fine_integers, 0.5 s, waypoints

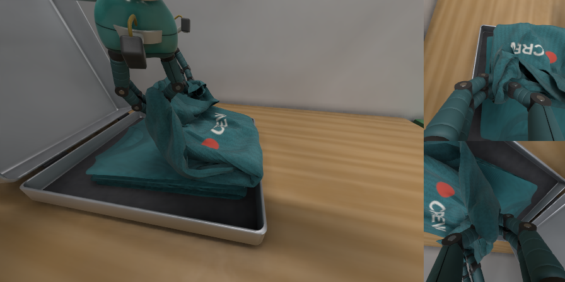R 440 158 166, 27 23 -93, -44 89 10, 3, tips 0 -15 145, 12 5 147, -12 4 146. L 617 141 153, 2 -47 -88, -100 -3 0, 2, tips 0 20 144, 12 1 144, -12 0 146. Base. Head 8 34. Camera 196 12 261, 82 12 -56, 14 -99 0
44013,15755,16582,-6067,27443,2472,276,0,-1542,14492,1151,484,14656,-1152,405,14587,61714,14121,15314,19800,-19277,4944,168,0,1959,14402,1152,119,14374,-1152,44,14555,0,0,0,1408,5945

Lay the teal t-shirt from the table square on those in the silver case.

43873,16745,16782,-9678,26300,1822,0,0,1442,12802,1152,-1897,13262,-1151,-1855,13298,61658,14517,15514,19561,-19171,5050,57,0,-832,13014,1151,1870,13304,-1152,2173,13222,18,-30,-1,1429,5945
